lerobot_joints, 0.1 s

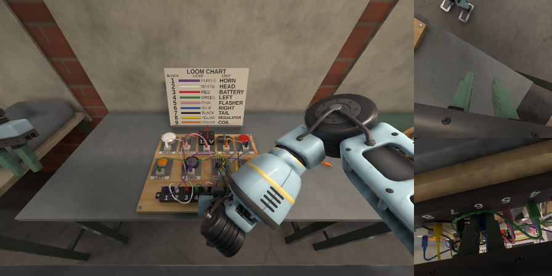R joints 118 5 -126 128 35 -91 137, 401 -33 59, 71 0 -71, 0 100 0, 11. L joints 138 79 -106 100 107 -109 41, 384 473 234, -27 -9 -96, -31 95 -1, 28. Torso joints 431. Base. Head 0 45. Camera 181 0 544, 71 0 -70, 0 -100 0
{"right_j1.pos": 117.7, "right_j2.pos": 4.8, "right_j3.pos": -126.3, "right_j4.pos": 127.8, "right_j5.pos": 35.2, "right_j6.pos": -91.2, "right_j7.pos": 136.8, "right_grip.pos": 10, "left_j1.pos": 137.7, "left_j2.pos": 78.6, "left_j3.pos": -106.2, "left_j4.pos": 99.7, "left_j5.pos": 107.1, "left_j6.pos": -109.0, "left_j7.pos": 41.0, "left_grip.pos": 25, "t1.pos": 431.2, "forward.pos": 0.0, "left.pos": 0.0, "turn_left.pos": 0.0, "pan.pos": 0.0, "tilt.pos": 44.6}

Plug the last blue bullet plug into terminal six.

{"right_j1.pos": 116.8, "right_j2.pos": 5.0, "right_j3.pos": -127.0, "right_j4.pos": 127.1, "right_j5.pos": 34.5, "right_j6.pos": -89.8, "right_j7.pos": 136.3, "right_grip.pos": 0, "left_j1.pos": 137.7, "left_j2.pos": 78.5, "left_j3.pos": -106.1, "left_j4.pos": 99.5, "left_j5.pos": 107.1, "left_j6.pos": -109.0, "left_j7.pos": 40.9, "left_grip.pos": 25, "t1.pos": 430.8, "forward.pos": -0.1, "left.pos": 0.2, "turn_left.pos": 0.0, "pan.pos": 0.0, "tilt.pos": 44.6}
